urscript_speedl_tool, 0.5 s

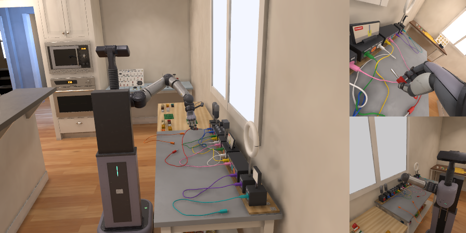R 111 612 1733, 19 98 -2, -12 0 -99, 8, tips 15 29 104, 19 50 106, 3 49 105, -10 43 102. Base. Camera 1582, -1 29 96, 100 4 0

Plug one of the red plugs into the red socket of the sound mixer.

speedl(in_tool([0.000, 0.000, 0.000, 0.00, 0.00, 0.00]), a=5)
rq_move(255)
set_thumb([0.000, 0.000, 0.000])
set_index([0.000, 0.000, 0.000])
set_middle([0.000, 0.000, 0.000])
set_ring([0.000, 0.000, 0.000])
set_base([0.098, 0.000, 0.000])
